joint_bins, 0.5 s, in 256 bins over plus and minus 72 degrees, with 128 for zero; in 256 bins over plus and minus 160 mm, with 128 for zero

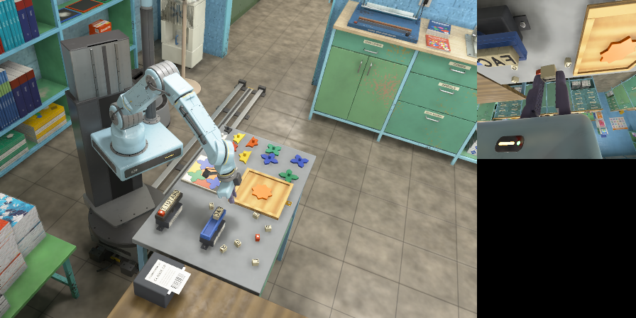R joints -2 36 5 87 -2 47 -49, 673 87 108, 27 19 -94, -57 82 0, 20. Torso joints 418. Base. Camera 1369 -629 1140, -53 54 -65, 64 76 11

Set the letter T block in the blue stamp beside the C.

103 134 82 111 124 144 219 43 128 128 128 128
